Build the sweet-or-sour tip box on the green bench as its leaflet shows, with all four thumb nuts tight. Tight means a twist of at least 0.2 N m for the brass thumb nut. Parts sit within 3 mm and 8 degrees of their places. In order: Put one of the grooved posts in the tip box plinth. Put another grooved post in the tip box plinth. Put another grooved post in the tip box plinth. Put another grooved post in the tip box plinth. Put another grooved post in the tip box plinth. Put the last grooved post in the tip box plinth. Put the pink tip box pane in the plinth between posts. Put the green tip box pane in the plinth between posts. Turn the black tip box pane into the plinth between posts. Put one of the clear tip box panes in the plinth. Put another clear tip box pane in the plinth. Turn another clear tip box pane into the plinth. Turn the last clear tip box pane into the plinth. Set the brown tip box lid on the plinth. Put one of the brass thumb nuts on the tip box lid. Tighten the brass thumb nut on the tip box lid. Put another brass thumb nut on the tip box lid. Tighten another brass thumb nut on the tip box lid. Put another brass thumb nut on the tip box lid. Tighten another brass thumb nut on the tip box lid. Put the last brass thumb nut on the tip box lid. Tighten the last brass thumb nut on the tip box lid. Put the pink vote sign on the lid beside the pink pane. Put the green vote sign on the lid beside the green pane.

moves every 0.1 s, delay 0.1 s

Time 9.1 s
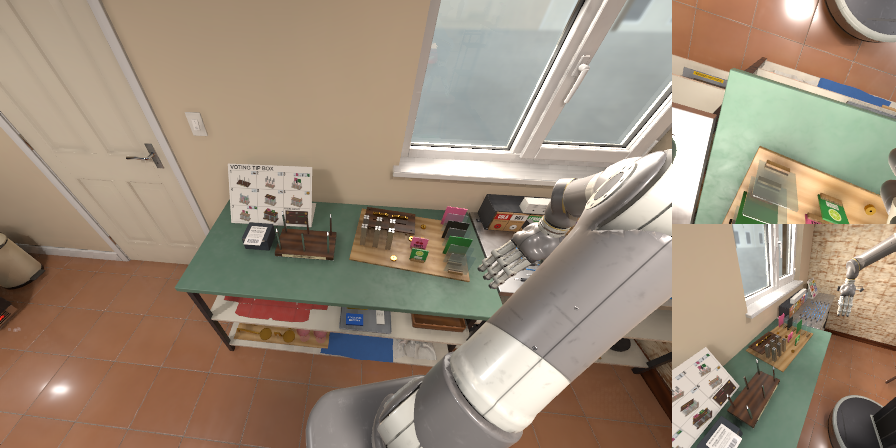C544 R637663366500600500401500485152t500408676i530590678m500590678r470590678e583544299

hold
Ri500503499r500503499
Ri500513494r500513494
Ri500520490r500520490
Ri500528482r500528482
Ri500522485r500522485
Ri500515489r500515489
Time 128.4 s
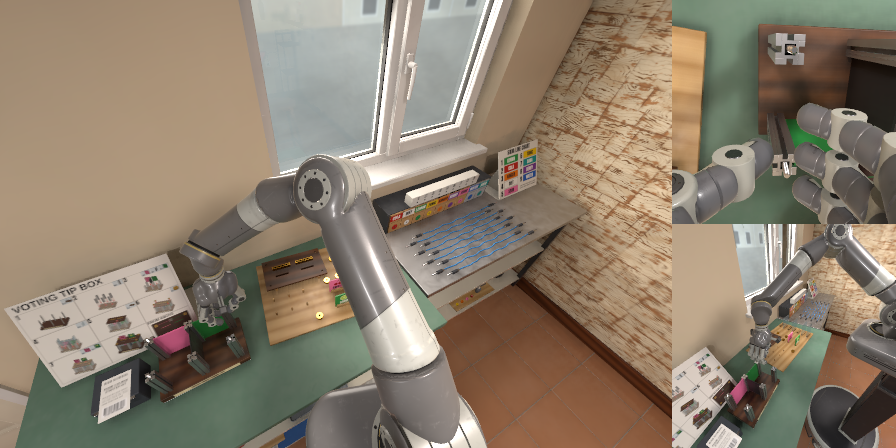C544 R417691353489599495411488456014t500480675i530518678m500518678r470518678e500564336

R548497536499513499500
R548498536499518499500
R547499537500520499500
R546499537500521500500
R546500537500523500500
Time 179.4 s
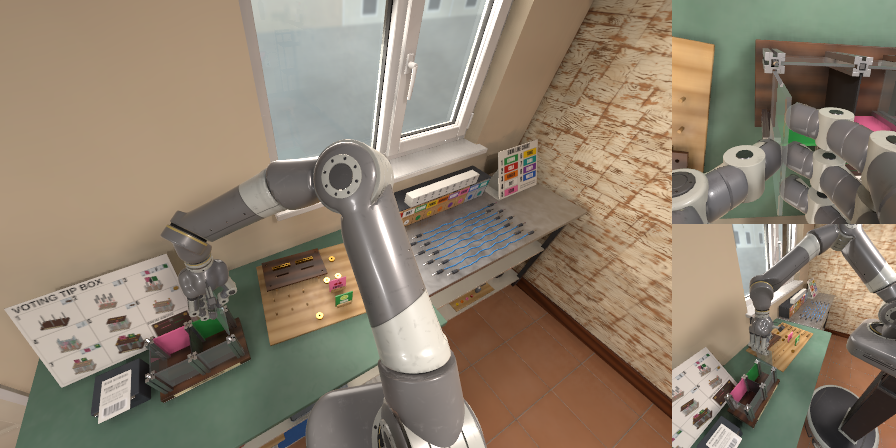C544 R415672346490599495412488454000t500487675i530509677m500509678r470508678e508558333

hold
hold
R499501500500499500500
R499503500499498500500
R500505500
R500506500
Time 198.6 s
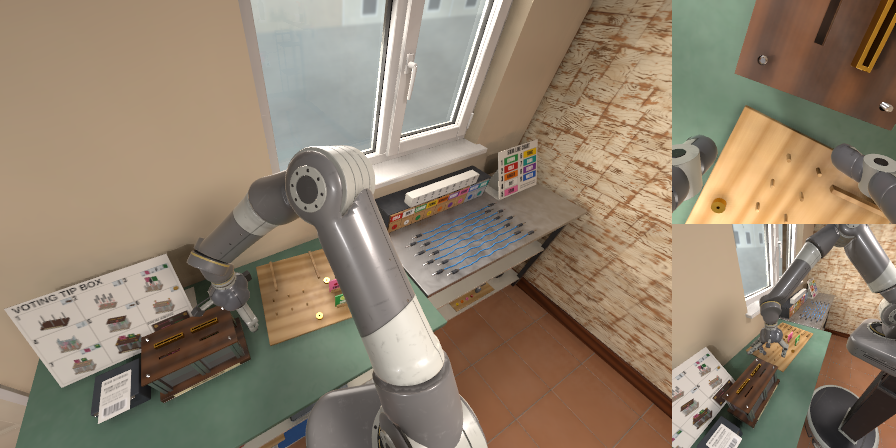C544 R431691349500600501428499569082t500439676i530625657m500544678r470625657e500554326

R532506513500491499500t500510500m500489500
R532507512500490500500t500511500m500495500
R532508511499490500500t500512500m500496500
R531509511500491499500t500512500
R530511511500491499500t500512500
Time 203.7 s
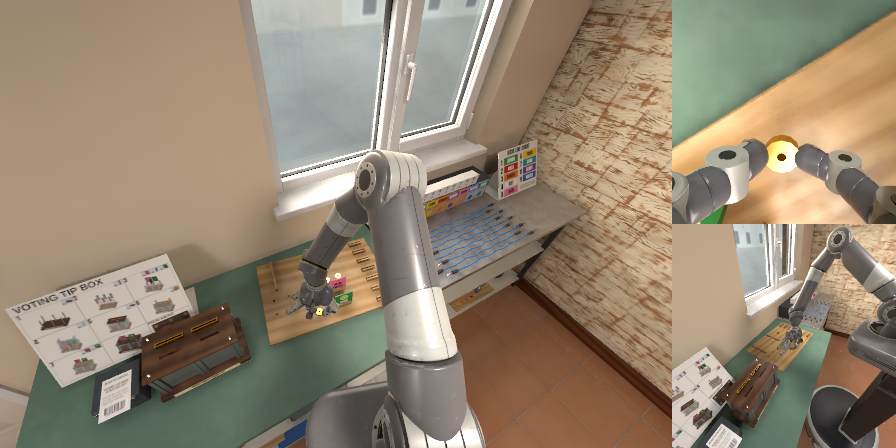C544 R486725368500600500404500526018t500476674i530605672m500518675r470605672e524568346

hold
R495492499
R490483498e503492494
R483476498e503488491
R476470498500498500500e500486489
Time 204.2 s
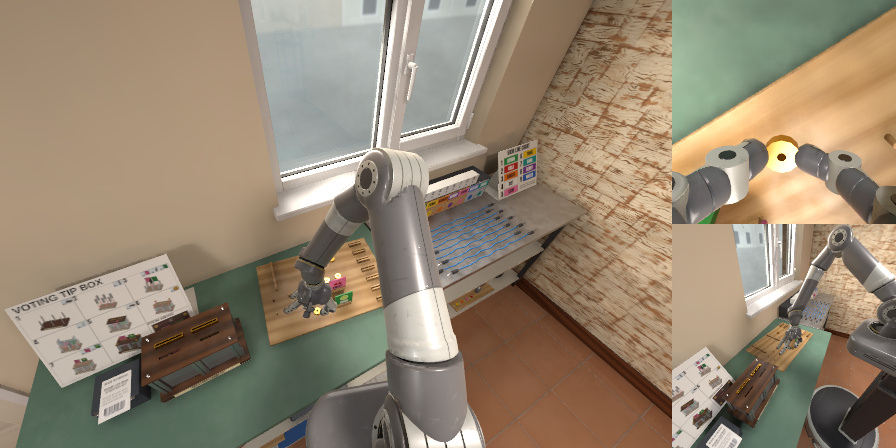C544 R483722367500600500404500526018t500476674i530605672m500518675r470605672e525566344

R468464497500494500500e497485488
R462461496499490499500
R457464495499487499500
R453468494499486500500
R450473494499485500500
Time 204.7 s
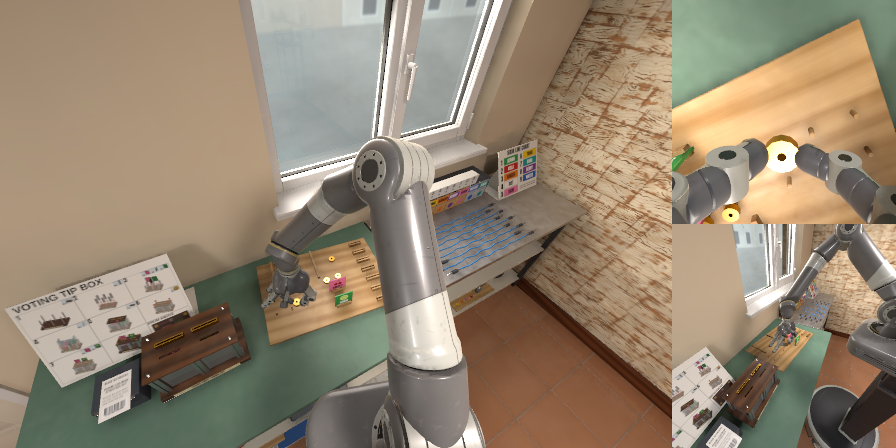C544 R465702365501600500401501512018t500476674i530605672m500518675r470605672e522558338

R447477494499484500500
R445482492500484499500
R444485492500484499500
R444487492500486500500e470516502
R446489492500488500500
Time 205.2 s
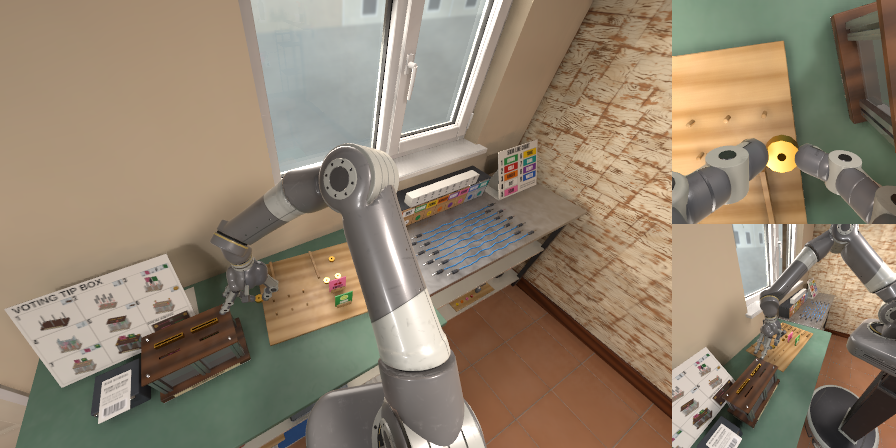C544 R432689361502600499402502479018t500476674i530605672m500518675r470605672e505563337

R453492493500492500500
R459494494500495501500
R470496496
R480499497
R490506499
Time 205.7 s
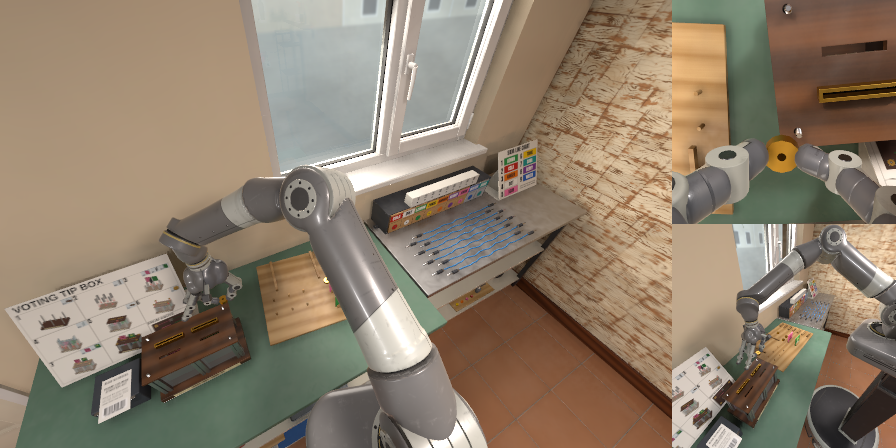C544 R410686358502600499405502468018t500476674i530605672m500518675r470605672e491571336

R497510499
R500507500
hold
hold
R501507500
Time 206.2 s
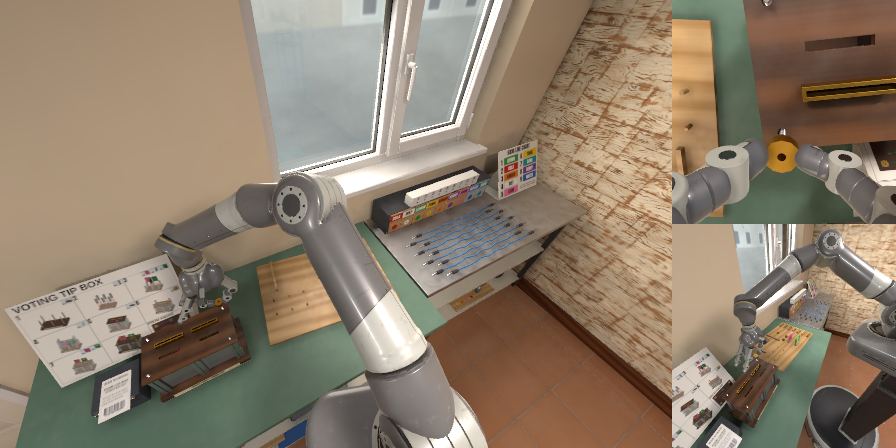C544 R408689358502600499405502468018t500476674i530605672m500518675r470605672e490572336

R501514501
R500516501
R500513500
R501507499
hold
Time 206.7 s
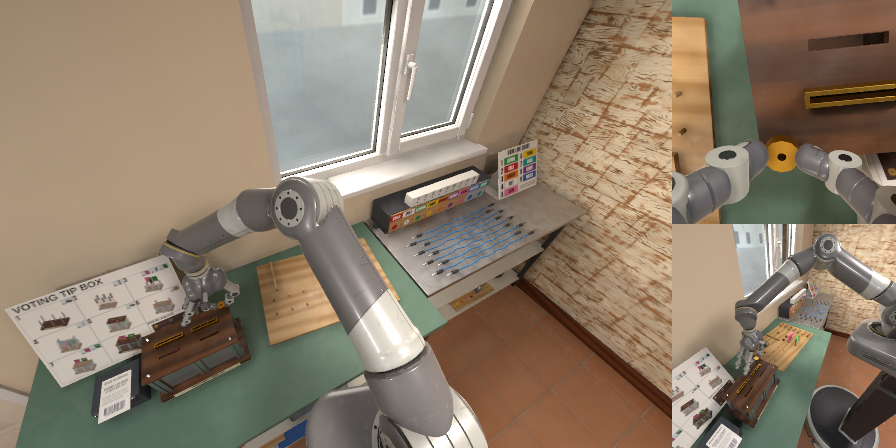C544 R408695358502600499405501468018t500476674i530605672m500518675r470605672e489576338

hold
R501501501500522500500
R501501501500545500500e497498497
R501502501500552500500
R501502501500552500500
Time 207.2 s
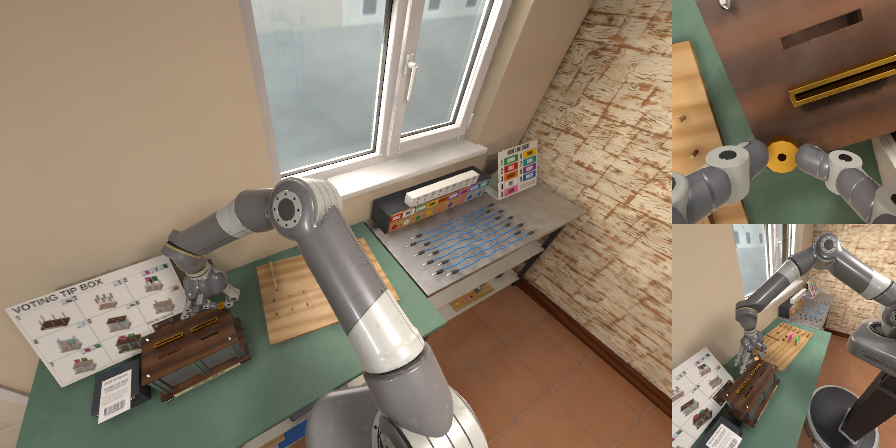C544 R408695358501600499400501501018t500477674i530605672m500518675r470605672e488575337

R501501501500552500500
R501501501500552500500
R501502501500552500500
R501501501500549500500e496495493
R501501501500530500500
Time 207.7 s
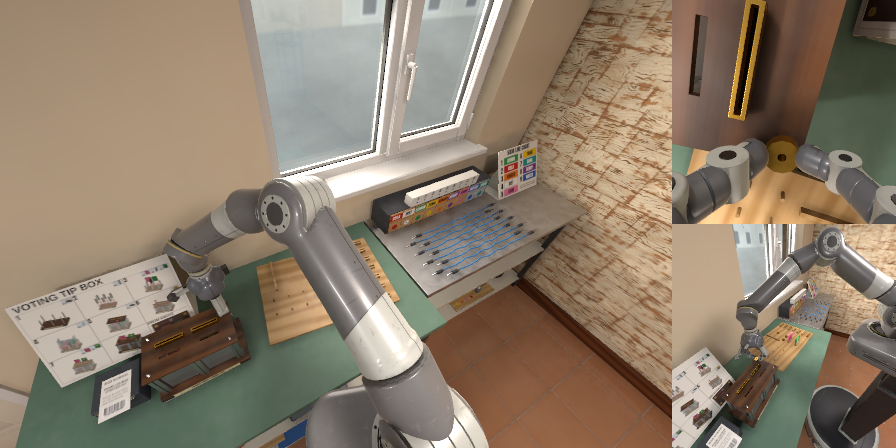C544 R408695358500600498447501585018t500477674i530605672m500518675r470605672e485571332

R501501501500510500500
hold
hold
Rt500515495i500502499m500477491r500502499
Rt500505499i500501500m500492498r500501500
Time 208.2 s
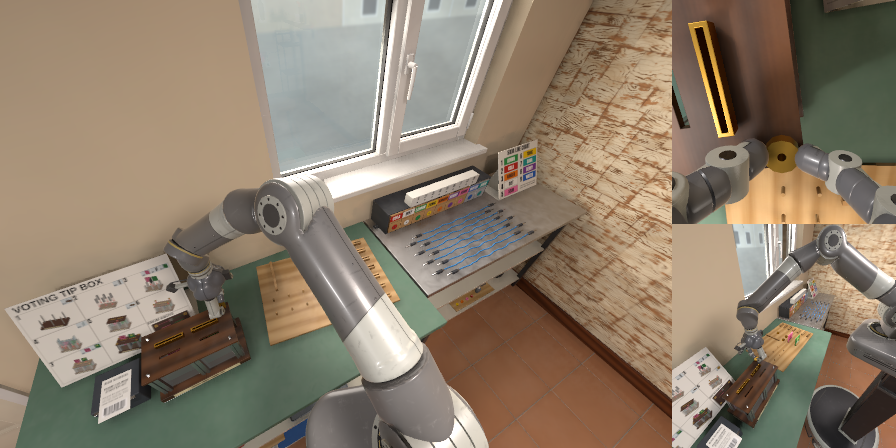C544 R408695358499600498472501596018t500477674i530605672m500518675r470605672e485570331

Rt500499500m500501500
Rt500498500m500502500
hold
hold
Ri500502499m500501500r500502499
hold
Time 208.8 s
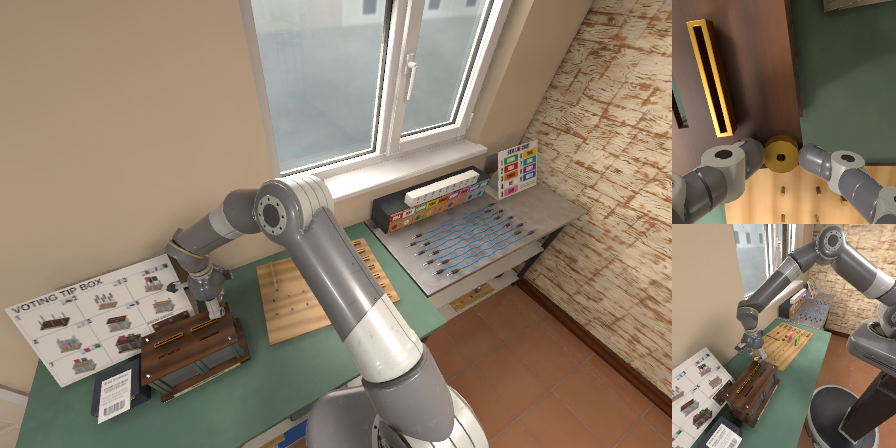C544 R408695358499600498472501596024t500473675i530605672m500521676r470605672e485570331

R500499500
R500496500
R501492499501500500500
R501490499t500501499
R500490499501500499500i500504497m500501501r500504497
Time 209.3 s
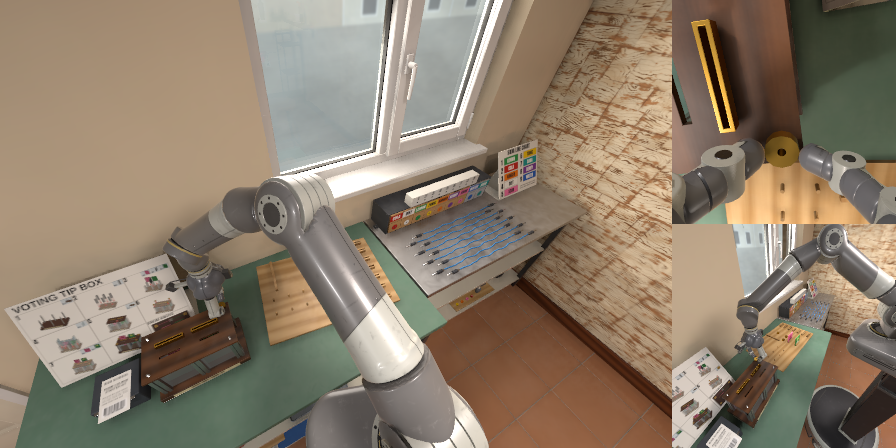C544 R408693358499600499472501596024t500474675i530607671m500521676r470607671e485569330

R500494499t500499500i500510493m500503501r500510493
Rt500497501i500510493m500504501r500510493
Rt500497502i500510492m500504501r500510492
Ri500507494m500503501r500507494
R500500500500496500500t500502501i500508493m500498501r500508493
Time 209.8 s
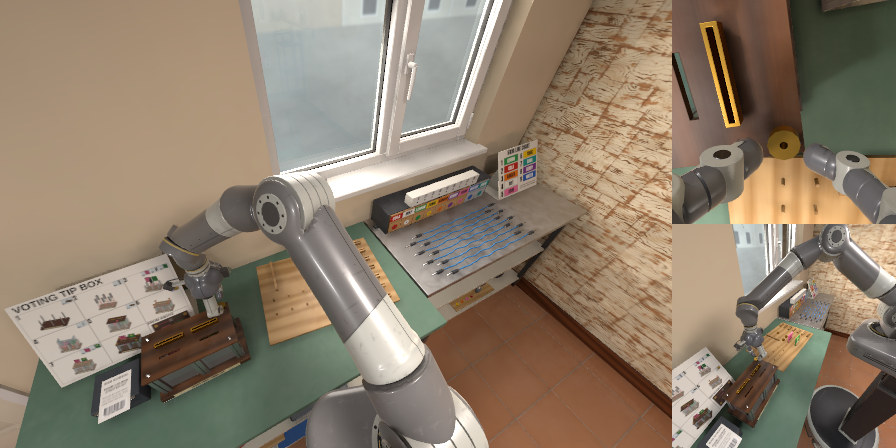C544 R408691358500600500472500596030t500472675i530617664m500525677r470617664e485567329

R500500500500478500500t500510501m500491501
R500500500500459500500t500506499i500506495m500492498r500506495
R500500500500451500500t500504500i500504496m500496500r500504496
R500500500500449500500t500505498m500494498e509508513
R501500500500449500500t500512496i500499501m500484494r500499501
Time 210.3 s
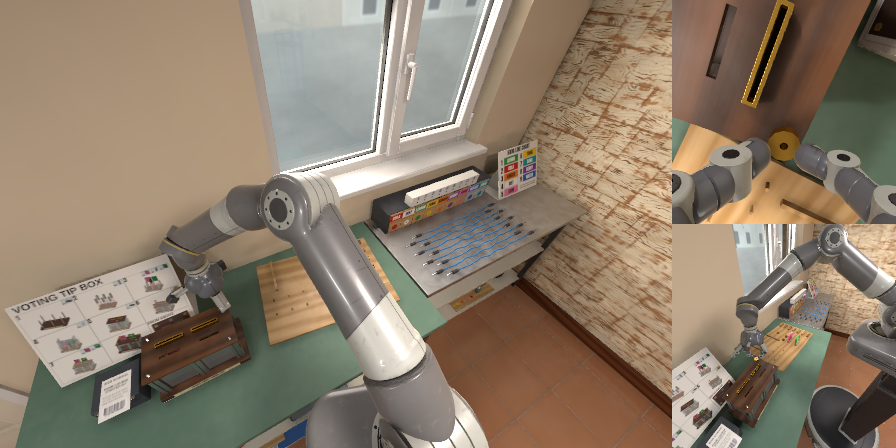C544 R408691358500600500421500561017t500478676i530622659m500519677r470622659e487569331

R501500501500451500500t500502499i500503497m500497499r500503497e509508512
R500500500500452500500t500508498i500501499m500490497r500501499
R500500500500452500500t500497502i500504496m500506504r500504496
R500500500500452500500t500502500i500502498m500496500r500502498
R500500500500452500500t500496502i500505496m500508503r500505496
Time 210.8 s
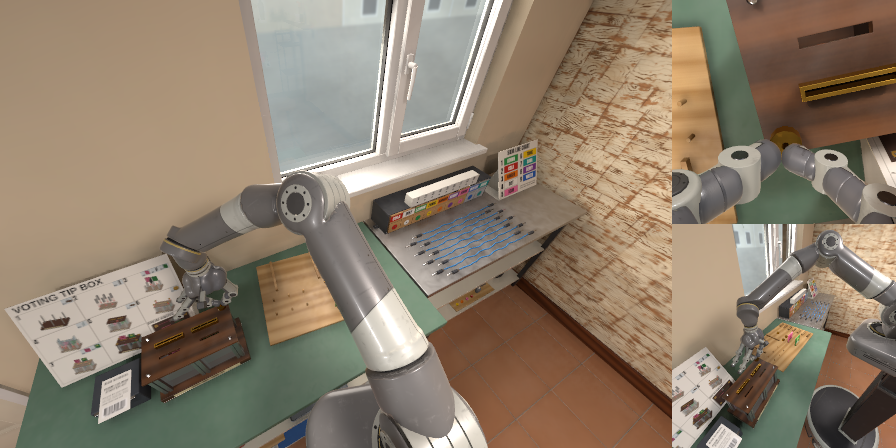C544 R408691358500600500405500470002t500485674i530619662m500510676r470620662e492573338

R500500500500452500500m500506502r500503497e505508508
R500500500500452500500r500505496
R500500500500452500500t500498501i500504496r500505496
R500501500501461500500e505509508
R500506500500481500500i500503497
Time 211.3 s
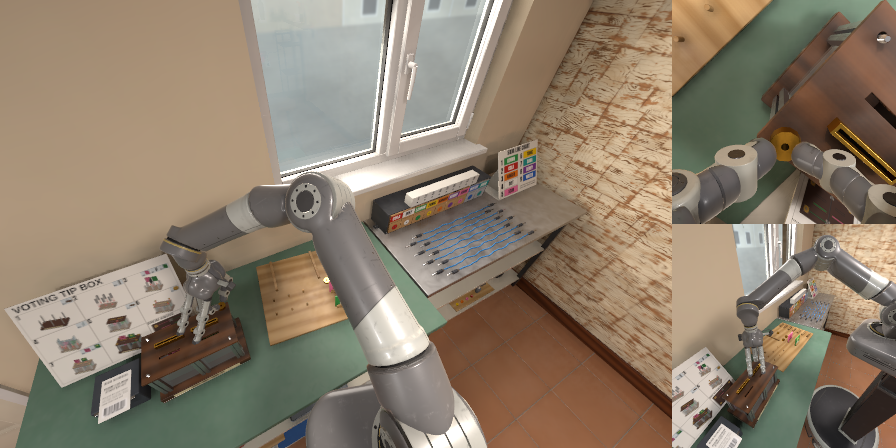C544 R408691358500600500467500406011t500482675i530622659m500516678r470623659e494576341

R500508500500507500500i500505496e493499496
R501508500500534499500e481482478
R501507501500550499500i500503497m500502502e474475468
R500506503501554499500t500502500i500499500m500502502r500499501e479483474
R501506503501553500500t500505498i500495505m500498500r500496504e487492485
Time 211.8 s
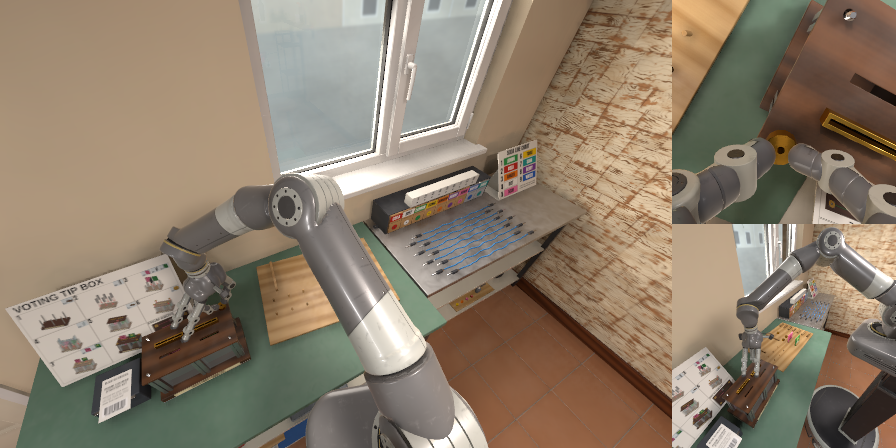C544 R408692358500600499430500429009t500481676i530625657m500513676r470625657e489572336

R502506503500552500500t500506498i500493506m500497500r500493506
R502506502500553499500t500504498i500492506r500492507
R502506502500554499500i500492506r500490507
R502506502500554499500i500492506r500494505
R503505501500554499500t500501500i500492505m500499501
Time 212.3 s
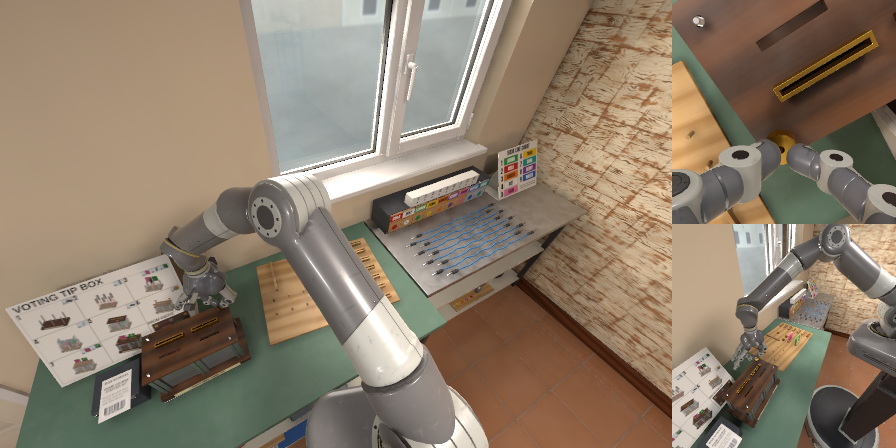C544 R407692358499600500402499522003t500486674i530615664m500512675r470613666e483567328

R503505501500555499500i500492505r500494504
R503505500500555499500i500492505r500497502
R503506500500554499500i500493504
R503506499500555499500t500500501i500495503m500500501r500499500
R503505499500555499500i500499501
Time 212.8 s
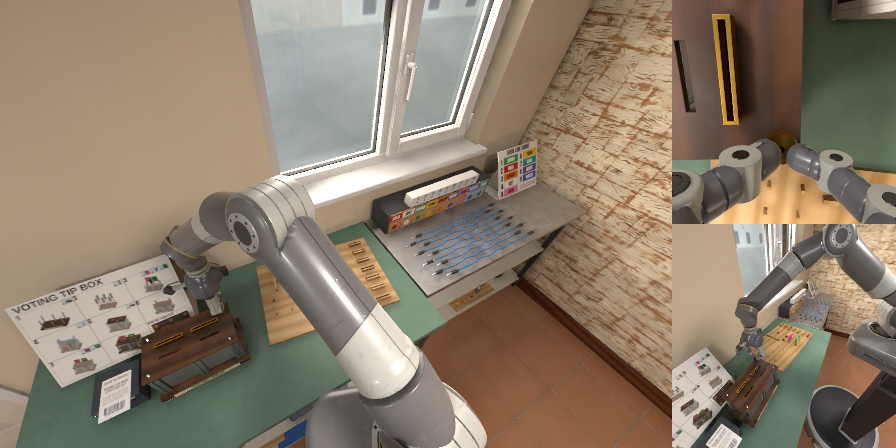C544 R407692358500600500469500595003t500486674i530603672m500512675r470609670e478565320

R502506499500555500500t500499500i500502499m500501501
R502506499500556500500i500504497m500502501
R501506499499557499500t500498501i500506496m500503502r500502498
R500505499499558499500i500508495r500504497
R500505498500558500500t500500501i500505497m500500501
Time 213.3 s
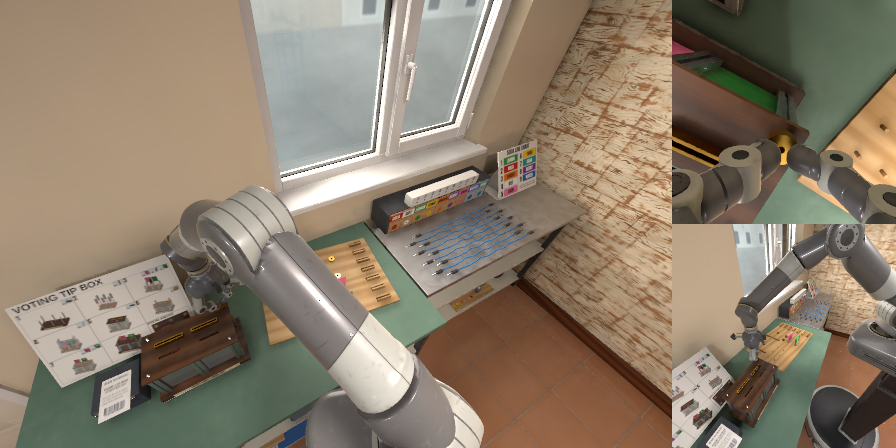C544 R408692359500600500568500573003t500486674i530607669m500512675r470608669e472564312

R500506499500557500500i500500501r500500501e488503486
R500506499500557500500t500499500i500497502m500500501r500497502e488505486
R499506499500557499500r500497502e487506484
R499503499500542499500t500498501i500500499m500501502r500499500e490504488
R499498500500519500500t500498501i500503498r500503498
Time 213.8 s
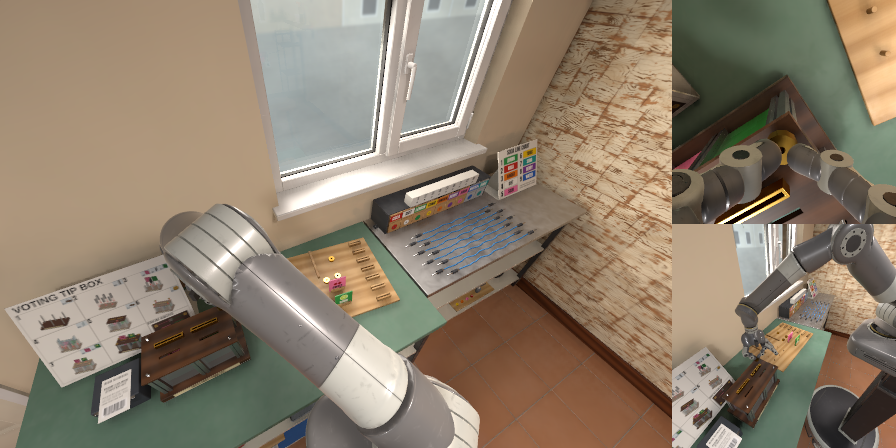C544 R408692358501600500596500472003t500486674i530608669m500512675r470608669e465565302

R499497500500490501500
R499497500500462500500t500496501i500513490m500504502r500514490
R500498501500448500500i500513490m500504502r500513490
R500500501500445500500m500503501r500512491
R500500500500444500500i500506495
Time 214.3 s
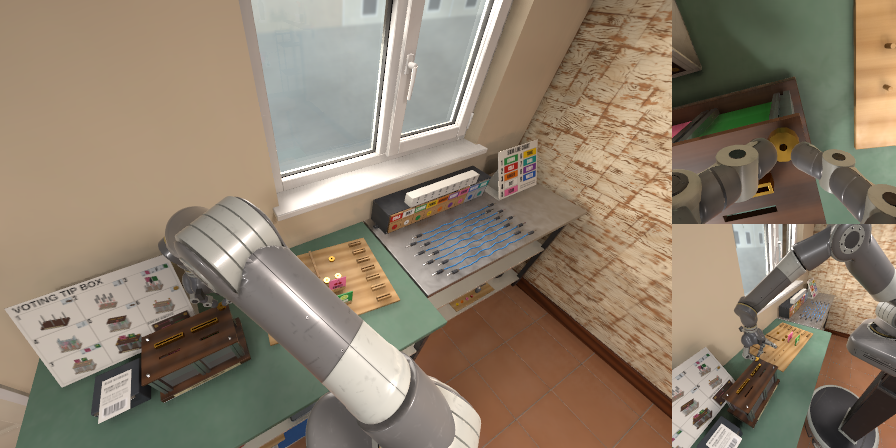C544 R408692358500600500592499538011t500482676i530622659m500516678r470622659e469563307

R500499499500444500500
R501499500499444500500
R501500500499445500500
R500500500499446500500
R500500500500446500500
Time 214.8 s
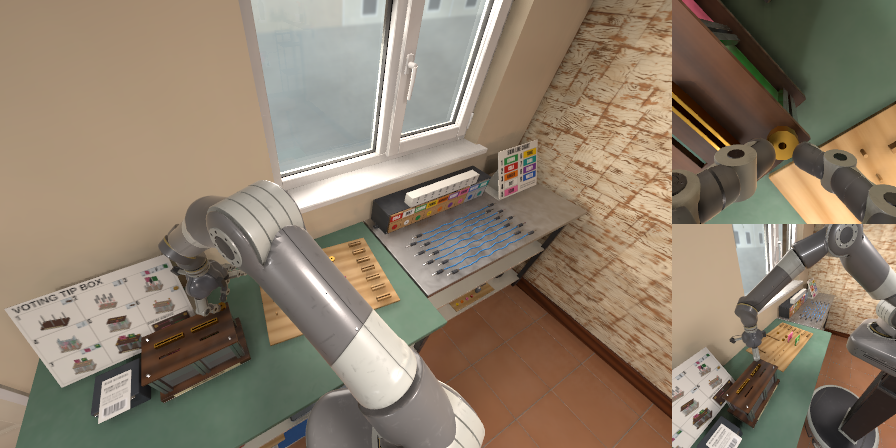C544 R408691358500600500520500598012t500481676i530624657m500517678r470625657e474563314

R500500500500447500500
R501501500499447500500
R500500500499447500500
R500500500500447500500
R500500500500448500500
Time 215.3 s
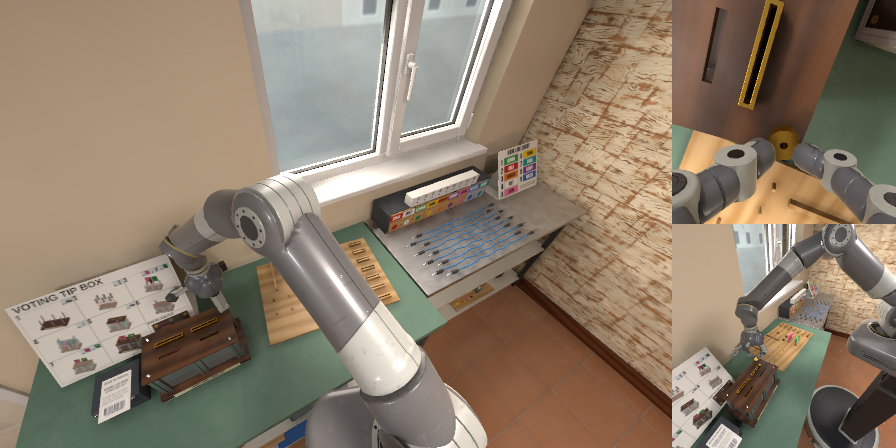C544 R408691358500600500418500558012t500481676i530624657m500517678r470625657e481565323

R501500500500448500500
R501500501500447500500
R500500500500449500500
R500500500500450500500e509507514
R500500500500449500500
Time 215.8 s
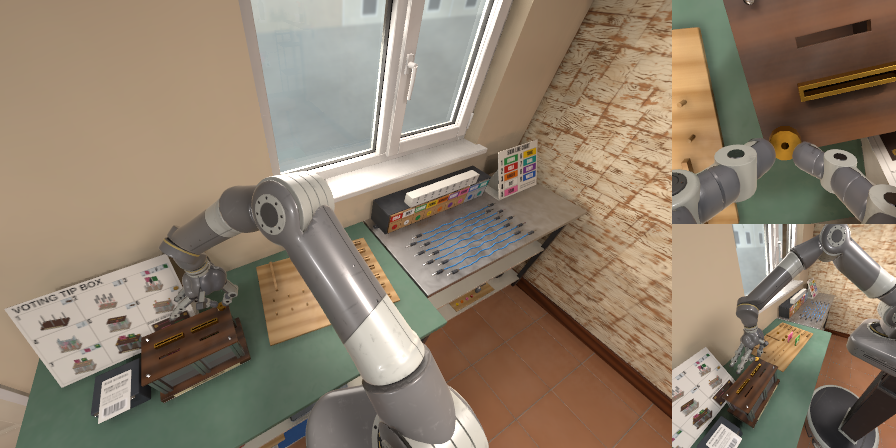C544 R408691358500600500408500461012t500481676i530625657m500517678r470625657e486568330

R500500501500449500500
R500500500500450500500
R500500500500450500500
R501500500500464499500
R500500500500485499500
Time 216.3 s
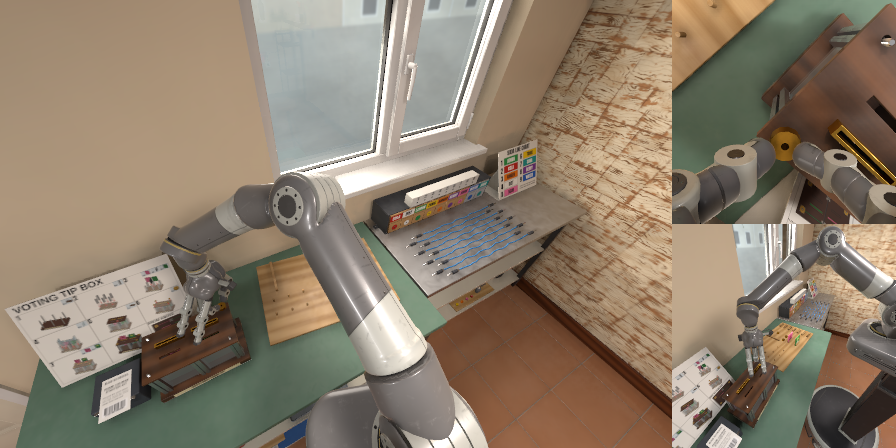C544 R408692358500600500470500405012t500481676i530625657m500517678r470625657e489571335

R499500499500497500500
hold
hold
R501502500
R500507500
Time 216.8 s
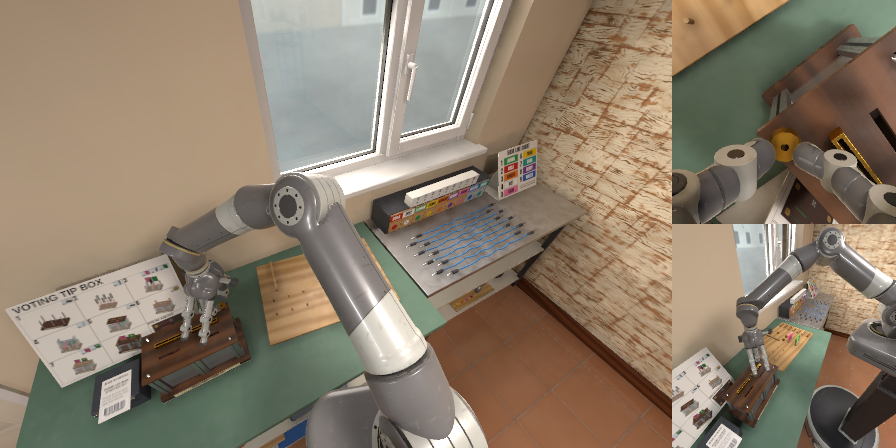C544 R408692358500600500476500403012t500481676i530625657m500517678r470625657e489571335

R500508500500514500500e493499494
R500505501500535500500e489494488
R500505501500548500500
R500505502500551500500m500501502
R501504502500552500500m500502502
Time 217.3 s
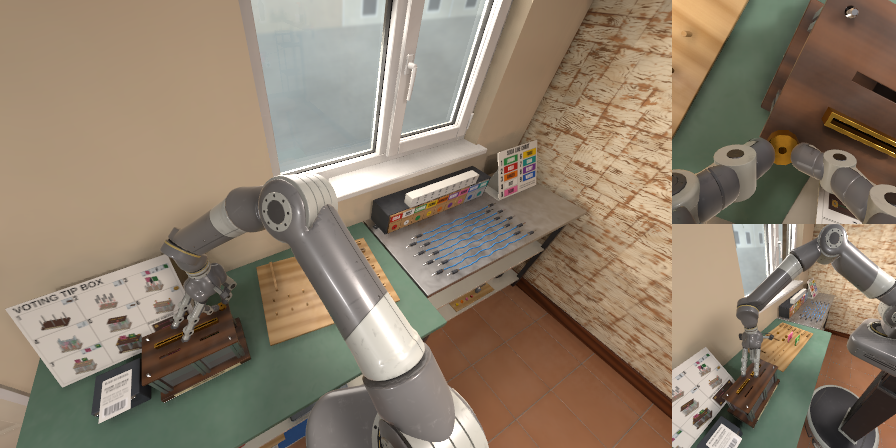C544 R408693358500600500429499430011t500481676i530625657m500515677r470625657e486569332

R501504502500551499500
R501505502500551499500m500502502
R501505501501553499500t500501500
R502505501501554499500m500503503
R502505501500554500500
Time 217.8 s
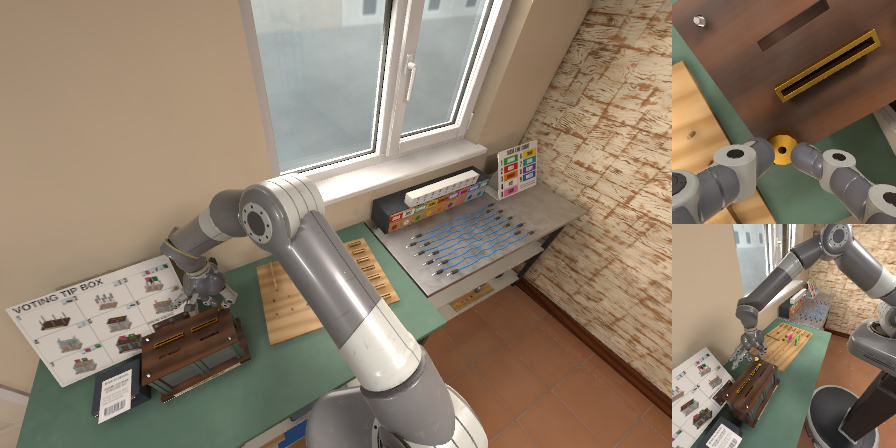C544 R408693358500600500405500532011t500481676i530625657m500515677r470625657e480566323

R502505501500553500500m500504503
R502505501500554499500
R502505500499554499500m500505503
R502505500499555499500
R502506500500556499500
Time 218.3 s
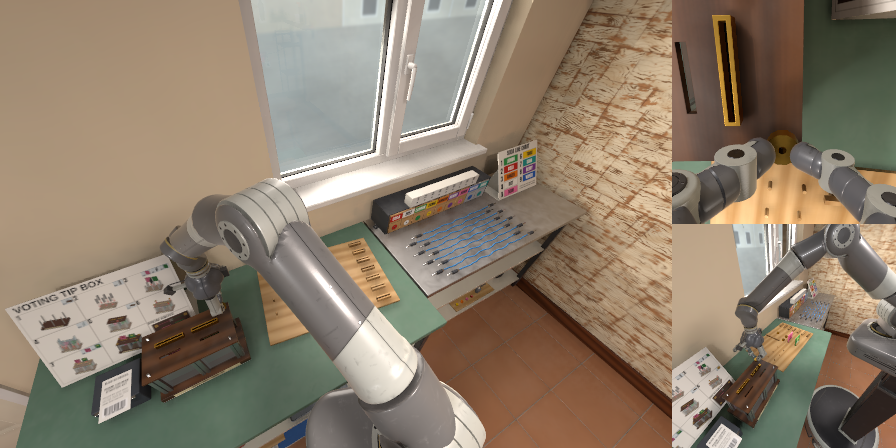C544 R408693358500600500480500598010t500481676i530625657m500515678r470625657e474564315

R502506500500556499500m500506503
R502506499500549500500
R502506499500527500500m500507503
hold
R501506500499501499500m500507503
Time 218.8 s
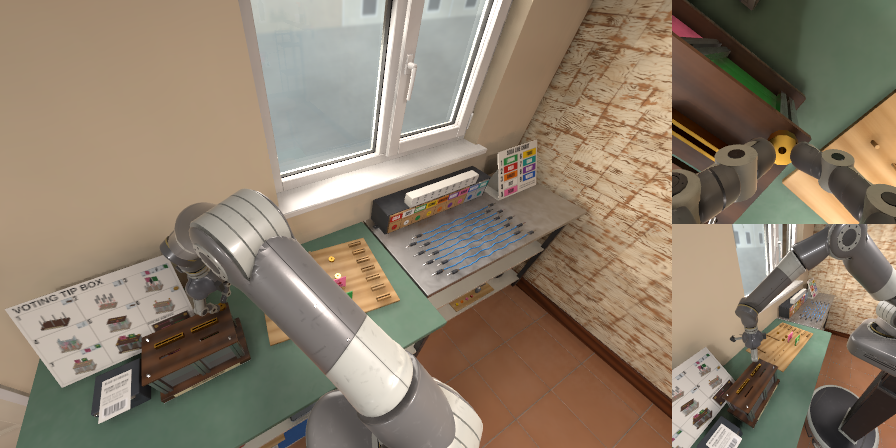C544 R408693358499600501546499589010t500482676i530624657m500515678r470625657e470564310

Rm500508503
hold
R500500500500500500500
Rm500509503
R500501501m500502500
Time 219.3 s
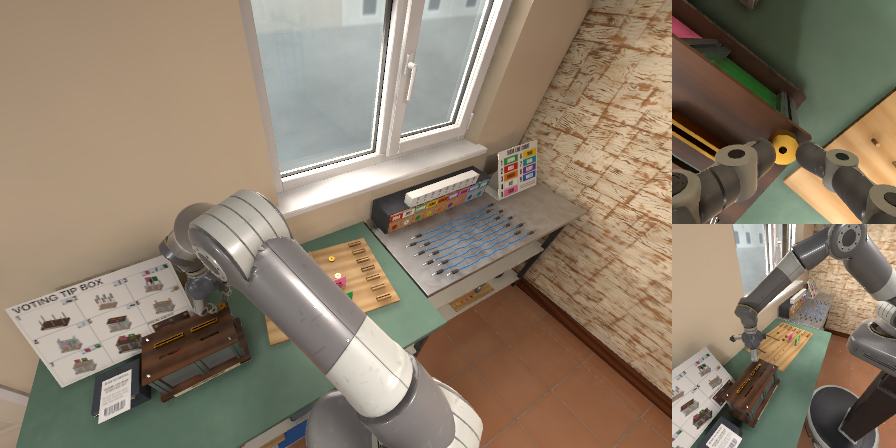C544 R408692358500600501546499589016t500482676i530625657m500521680r470625657e470564309

Rm500496498
Rm500494498
R500501500500501500500t500499500
R501503499500506500500
R502505499499515500500
